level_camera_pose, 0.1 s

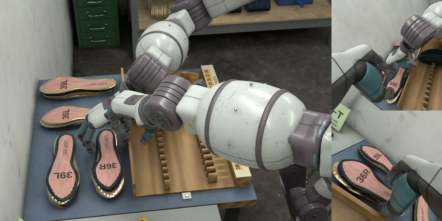R -160 950 945, -4 100 0, -97 -4 -22, 63, tips 21 16 153, 29 100 155, 6 100 155. L -69 780 820, -2 98 20, 80 14 -59, 37, tips 22 -29 153, 30 -86 154, 6 -86 154. Base. Camera 993, 0 66 75, 100 -1 0
R460738486496600500403496478063t500500500i500500500m500500500 L483695455498598520580514441037t500500500i500500500m500500500 B500500500

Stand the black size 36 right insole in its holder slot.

R460739486496600500403496478063
